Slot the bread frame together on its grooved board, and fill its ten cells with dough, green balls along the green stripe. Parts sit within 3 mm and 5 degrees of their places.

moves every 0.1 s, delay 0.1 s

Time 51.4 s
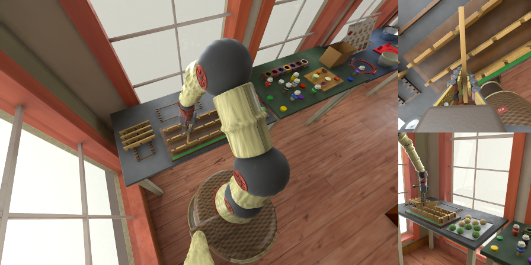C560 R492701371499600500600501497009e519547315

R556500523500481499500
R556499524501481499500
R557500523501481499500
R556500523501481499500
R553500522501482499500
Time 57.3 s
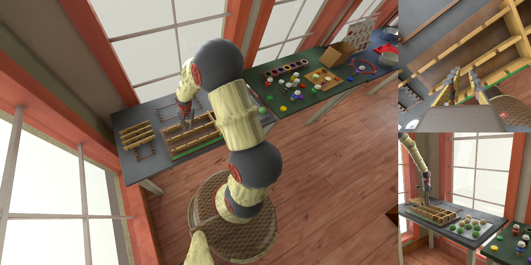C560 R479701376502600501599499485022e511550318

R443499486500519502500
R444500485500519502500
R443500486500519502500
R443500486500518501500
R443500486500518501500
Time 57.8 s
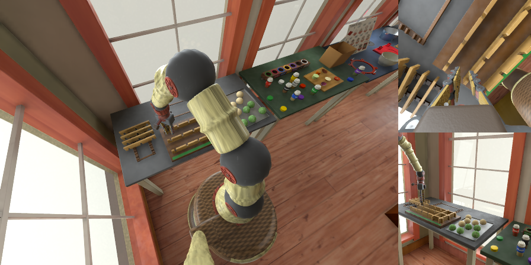C560 R450702369501600501589500454022e497555315

R444500485500518501500
R444499486500519502500
R444499486500519502500
R444499486500519501500
R444500485500518501500
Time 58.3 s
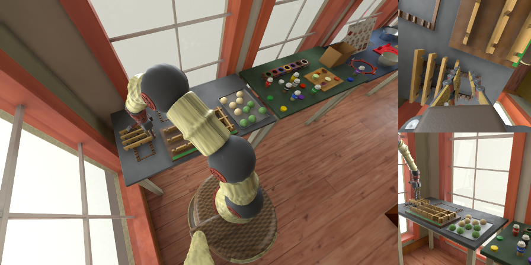C560 R422702361501600501570500428022e482562312

R444499486500518501500
R448499486500517501500
R458498489500514501500
R471499492500510501500
R486498496
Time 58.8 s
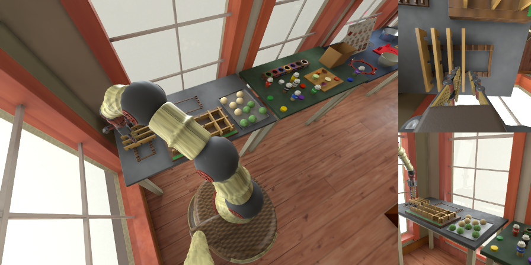C560 R399702355501600501549500413022e471570310

R496498498500502502500
hold
hold
hold
hold
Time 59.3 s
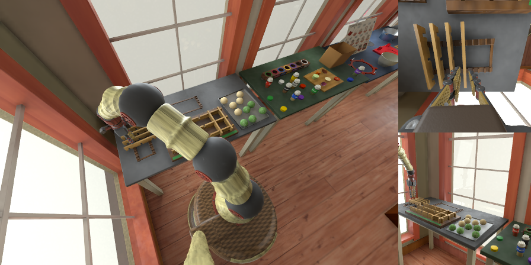C560 R397702355500600501547501412022e470570309

hold
R502498500
hold
hold
R501498500
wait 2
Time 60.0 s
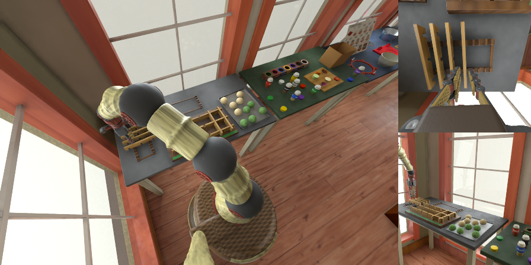C560 R397702355500600500547501412022e470570310

R501510499
R501521498
R501531498
R500530499
R501526499
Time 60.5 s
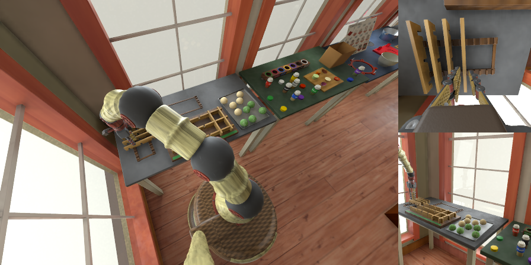C560 R397712355500600500547500412022e466577311

R502520499
R502510499
R502503499
hold
R501498500500500500477
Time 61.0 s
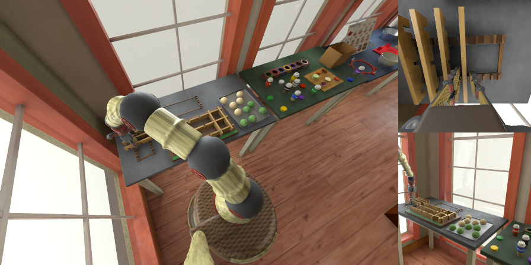C560 R397719354500600500547501412023e465580312

hold
hold
hold
hold
hold
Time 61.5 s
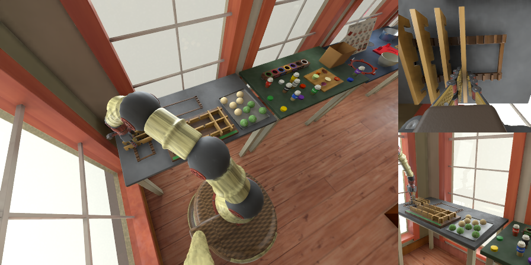C560 R397719355500600500547500412010e465580312

R501498499
hold
hold
hold
hold
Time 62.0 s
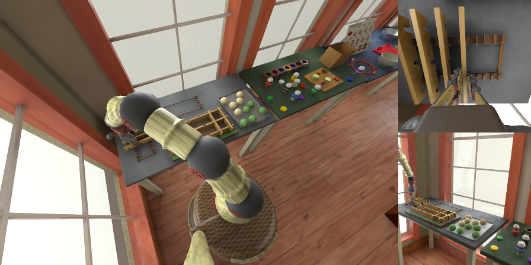C560 R397719355500600500547500412009e465580312

hold
R501484499
R503468500
R508452501501497500500
R518449503500494499500
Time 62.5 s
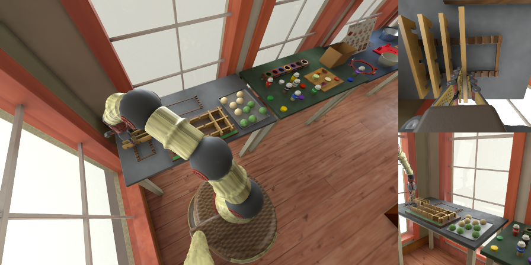C560 R399710355500600501548501412009e469573310

R533461506500488500500
R547478509499483500500
R556494511499480499500
R556497512500480499500
R556499511500480499500
